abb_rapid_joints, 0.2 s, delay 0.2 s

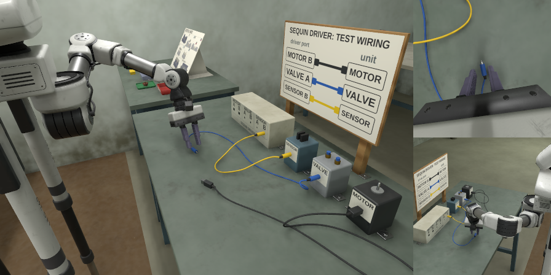R joints -81 110 94 134 66 57 -144, 584 5 32, 5 -34 -94, -99 -13 0, 27. Torso joints 586. Base. Camera 312 -751 484, 35 81 -48, 90 -42 -6
MoveAbsJ [-80.6,109.7,93.9,134.3,66.1,57.1,-143.6], vmax, fine, tool0;
g_MoveTo 27.1;
Set_torso [586.3];
Set_base [0.0,0.0,0.0];

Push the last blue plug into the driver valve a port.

MoveAbsJ [-79.9,109.3,95.6,134.6,67.8,56.0,-144.1], vmax, fine, tool0;
Set_base [0.1,0.0,0.0];
